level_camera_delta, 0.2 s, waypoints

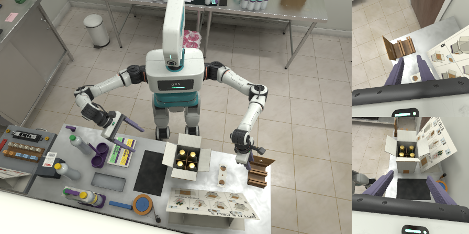R -214 965 401, 67 71 -22, -32 0 -95, 101. L 352 1065 308, 38 91 -18, -42 0 -91, 39. Base. Camera 1315, -2 88 48, 100 2 0

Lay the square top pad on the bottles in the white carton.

R500500500500500500500 L500500500 B500500556
